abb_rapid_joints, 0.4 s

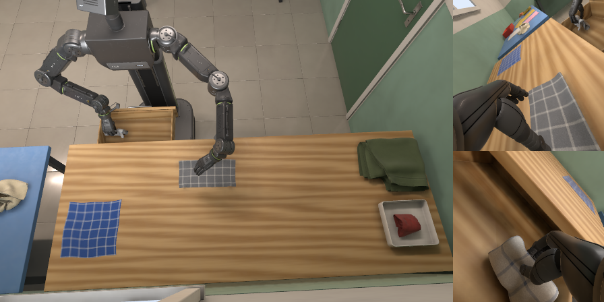R joints 0 54 -59 128 -2 -67 69, 286 -176 716, -14 -2 -99, 99 9 -14, 3, tips 14 34 103, 17 51 105, 3 49 104, -11 47 103, -24 47 92. L joints 72 51 -79 53 120 -69 -78, 588 351 888, 0 0 -100, -34 94 0, 81, tips 12 10 103, 18 -89 104, 3 -90 105, -11 -91 102, -23 -85 87. Torso joints 723. Base. Camera 1063 432 2217, -38 2 -92, 5 100 0
T_ROB_R: MoveAbsJ [0.3,54.4,-58.9,128.2,-1.8,-66.8,68.6], vmax, fine, tool0;
T_ROB_R: g_MoveTo 2.8;
T_ROB_R: Set_thumb [13.8,34.4,102.6];
T_ROB_R: Set_index [17.3,50.6,104.9];
T_ROB_R: Set_middle [3.1,48.9,104.0];
T_ROB_R: Set_ring [-10.6,47.4,102.9];
T_ROB_R: Set_little [-23.5,47.0,91.9];
T_ROB_L: MoveAbsJ [71.6,50.6,-79.4,53.4,119.9,-68.7,-78.2], vmax, fine, tool0;
T_ROB_L: g_MoveTo 80.6;
T_ROB_L: Set_thumb [12.2,10.4,103.3];
T_ROB_L: Set_index [18.0,-88.8,104.3];
T_ROB_L: Set_middle [3.0,-89.8,105.5];
T_ROB_L: Set_ring [-10.7,-90.6,102.5];
T_ROB_L: Set_little [-23.0,-85.1,87.2];
Set_torso [723.2];
Set_base [0.0,0.0,0.0];

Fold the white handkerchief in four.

T_ROB_R: MoveAbsJ [9.5,60.7,-60.4,132.8,13.5,-60.8,49.9], vmax, fine, tool0;
T_ROB_R: g_MoveTo 0.0;
T_ROB_R: Set_thumb [14.5,45.4,98.3];
T_ROB_R: Set_index [17.0,41.4,101.6];
T_ROB_R: Set_middle [3.3,46.8,103.0];
T_ROB_R: Set_ring [-10.4,45.4,102.1];
T_ROB_L: Set_thumb [12.3,10.4,103.3];
T_ROB_L: Set_index [18.0,-89.5,104.4];
T_ROB_L: Set_middle [3.0,-90.0,105.5];
T_ROB_L: Set_ring [-10.6,-90.5,102.5];
T_ROB_L: Set_little [-23.3,-87.6,85.6];
Set_base [0.2,0.0,0.0];
